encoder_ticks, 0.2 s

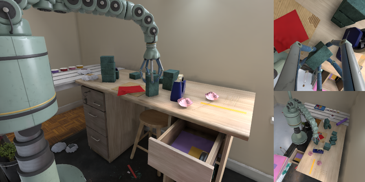R joints 7 31 14 1 3 25 78, 618 -301 264, 9 -4 -99, -40 -92 0, 37, tips 0 -28 190, 43 -14 191, 12 17 191, -15 20 190, -44 -14 191. Torso joints 226. Camera -151 -786 523, 74 58 -34, 62 -78 0
2130,2406,2206,2061,2087,2336,2937,37,0,-28,190,43,-14,191,12,17,191,-15,20,190,-44,-14,191,226

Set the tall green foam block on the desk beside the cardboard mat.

2130,2407,2205,2060,2089,2336,2937,21,0,-16,187,26,-14,188,6,6,186,-14,14,188,-24,-11,188,226
